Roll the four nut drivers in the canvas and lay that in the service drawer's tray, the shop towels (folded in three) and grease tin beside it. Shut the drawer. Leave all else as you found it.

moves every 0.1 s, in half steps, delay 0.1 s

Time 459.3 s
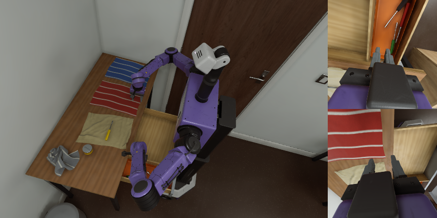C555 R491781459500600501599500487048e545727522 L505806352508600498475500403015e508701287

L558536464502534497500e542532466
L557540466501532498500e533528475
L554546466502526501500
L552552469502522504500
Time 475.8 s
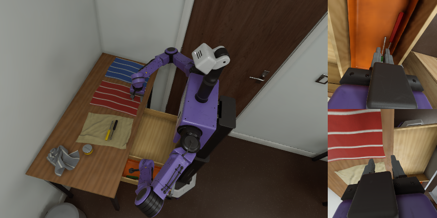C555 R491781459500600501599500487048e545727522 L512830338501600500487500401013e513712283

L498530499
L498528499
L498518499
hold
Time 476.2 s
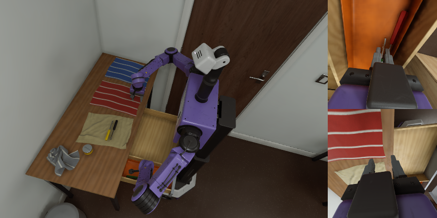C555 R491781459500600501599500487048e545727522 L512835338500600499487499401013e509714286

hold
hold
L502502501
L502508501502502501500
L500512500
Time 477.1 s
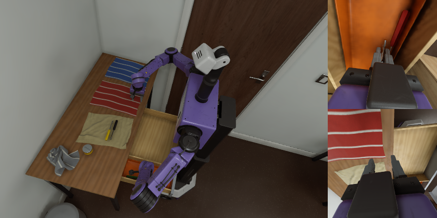C555 R491781459500600501599500487048e545727522 L512838338499600500486500401013e508716287

L500514500e496510505
L500510500
hold
hold
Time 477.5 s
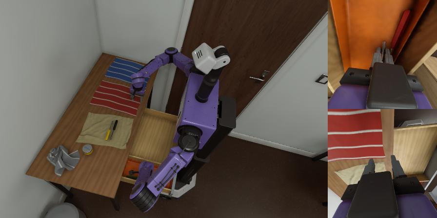C555 R491781459500600501599500487048e545727522 L512840338499600500486500401013e507718288

L500500500500500500495
hold
L500500500500500500497
hold
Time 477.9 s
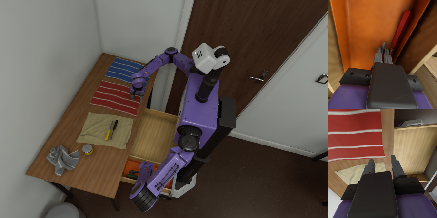C555 R491781459500600501599500487048e545727522 L512840338499600500486500401008e507718288

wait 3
L502496501
L500490503
L501484506
L502478507
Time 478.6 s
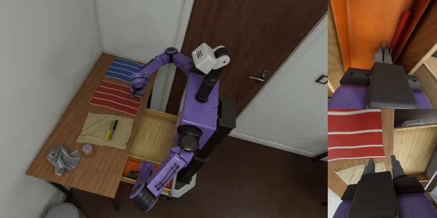C555 R491781459500600501599500487048e545727522 L512840338499600500486500401007e507718288

L503470510
L503456512500500497500
L503446515
L501432521498498496500e520470480
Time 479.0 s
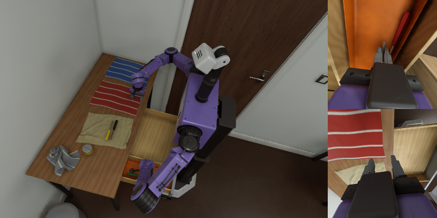C555 R491781459500600501599500487048e545727522 L513835340500600500486500401007e509715286

L497422526498494496500e524470479
L495414529498492493500e521470483
L493414532497488490500e513468493
L488418534497484488500
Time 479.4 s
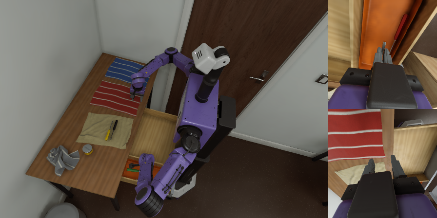C555 R491781459500600501599500487048e545727522 L512821344502600500489500401007e513709283

L483424538495480486500
L478434544495474491500
L472446549495470496500
L467458553496466499500
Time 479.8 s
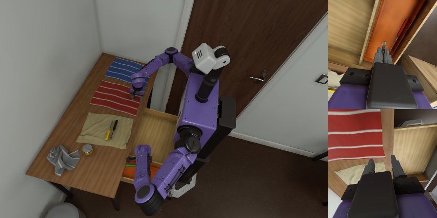C555 R491781458500600501599500487048e545727522 L510807351510600498501498400007e511703284

L463464557496464502500
L460472560498462503500e451478556
L459480562498462503500e453480557
L460486560499464504500e458488556
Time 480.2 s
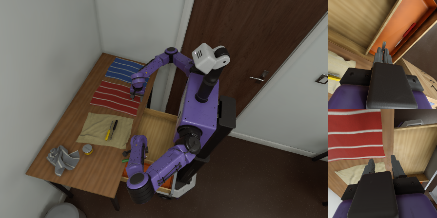C555 R491781459500600501599500487048e545726522 L503800361510600497523495403007e502697294

L460490560499464504500e461488556
L459492562501464506500
L459494562501464506500
L458494564499466507500
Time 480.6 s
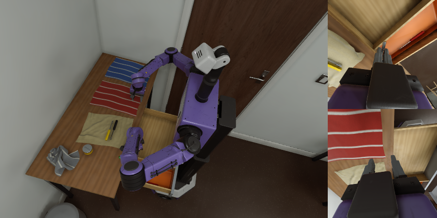C555 R491781459500600501599500487048e545726522 L496798372508600498545495411007e494694305

L459496562499466507500
L458496564501466508500
L458496564502464507500e480500555
L458496564501464506500e481502554
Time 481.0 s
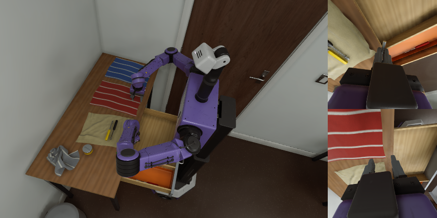C555 R491781459500600501599500487048e545726522 L488797383504600499564497423007e489692316

L458496564501464506500
L456498562500464503500
L455500564500464503500
L451504569502460501500
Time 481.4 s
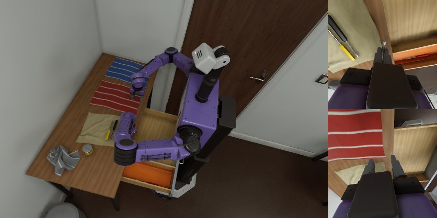C555 R491781459500600501599500487048e545726522 L481797395501600500580499440007e485693327

L449508572502458501500e489520570
L446514572500456500500e491526569
L449518569500458500500e494528569
L452520561500464500500e497532566
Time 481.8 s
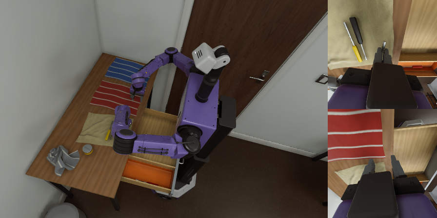C555 R491781459500600501599500487048e545726522 L471798408501600500593499462007e483696340

L461520550500470503500e499528553
L473522535500480503500
L482524519500488503500
L490528510
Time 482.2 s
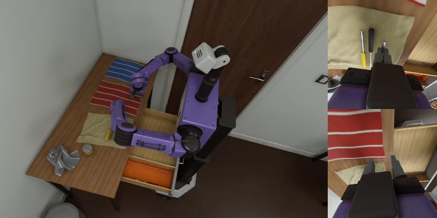C555 R491781459500600501599500487048e545726522 L464802418501600500598499482007e483701350

L492530507
L496530505
L495528503500498500500
L497524500
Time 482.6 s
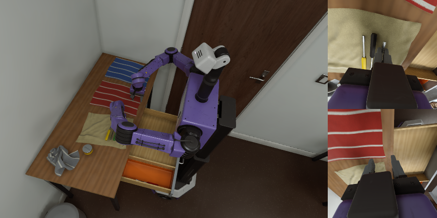C555 R491781459500600501599500487048e545726522 L462807420500600500599500484007e483705353

L499518502
L500512500
L500508500
hold
